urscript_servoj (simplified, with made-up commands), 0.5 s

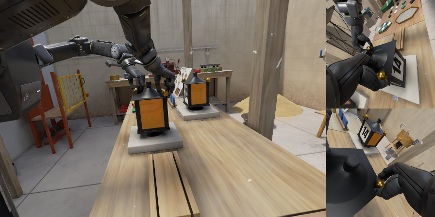R joints 115 26 -117 105 70 -56 79, 548 -39 220, -1 1 -100, 98 17 -1, 17, tips 11 24 104, 21 54 106, 5 54 105, -8 34 51, -18 33 45. L joints 113 50 -115 114 105 -42 -9, 475 108 220, 0 2 -100, -41 91 1, 17, tips 14 -24 104, 20 -54 105, 5 -53 105, -8 -33 52, -18 -33 48. Torso joints 695. Base. Camera 292 -609 339, 38 88 -28, 91 -41 -8
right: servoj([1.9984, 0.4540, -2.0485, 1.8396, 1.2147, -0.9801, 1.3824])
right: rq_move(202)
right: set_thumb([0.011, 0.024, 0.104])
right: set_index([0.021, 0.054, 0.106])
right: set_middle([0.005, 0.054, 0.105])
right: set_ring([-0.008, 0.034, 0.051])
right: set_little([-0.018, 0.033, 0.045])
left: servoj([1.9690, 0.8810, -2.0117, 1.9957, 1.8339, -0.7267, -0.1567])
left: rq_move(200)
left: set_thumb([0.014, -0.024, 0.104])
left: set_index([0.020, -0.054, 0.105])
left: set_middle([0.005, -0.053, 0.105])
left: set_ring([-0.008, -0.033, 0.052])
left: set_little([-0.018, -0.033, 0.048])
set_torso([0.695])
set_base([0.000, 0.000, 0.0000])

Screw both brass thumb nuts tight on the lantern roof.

right: servoj([2.0730, 0.3453, -2.1287, 1.8235, 1.2528, -1.0725, 1.6677])
right: rq_move(203)
right: set_index([0.021, 0.055, 0.106])
right: set_middle([0.005, 0.055, 0.105])
right: set_ring([-0.008, 0.034, 0.049])
right: set_little([-0.017, 0.033, 0.045])
left: servoj([1.8641, 0.8720, -1.8969, 1.8900, 2.0577, -0.8449, -0.5799])
left: rq_move(199)
left: set_thumb([0.014, -0.023, 0.104])
left: set_index([0.021, -0.055, 0.105])
left: set_middle([0.005, -0.054, 0.105])
left: set_little([-0.017, -0.033, 0.047])
set_base([0.000, 0.000, 0.0002])
